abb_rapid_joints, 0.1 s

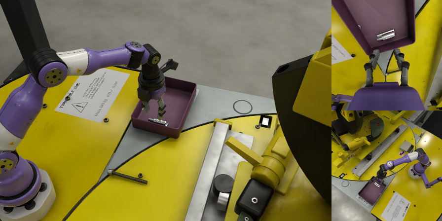R joints -9 39 76 -1 65 -20, 396 63 86, 0 0 -100, 49 -87 0, 42. Camera 149 -560 850, 28 60 -75, 90 -44 -2
MoveAbsJ [-8.8,38.9,76.0,-0.5,65.0,-20.2], vmax, fine, tool0;
g_MoveTo 41.7;

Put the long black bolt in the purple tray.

MoveAbsJ [-7.4,33.7,83.4,0.0,62.9,-13.2], vmax, fine, tool0;
g_MoveTo 33.9;
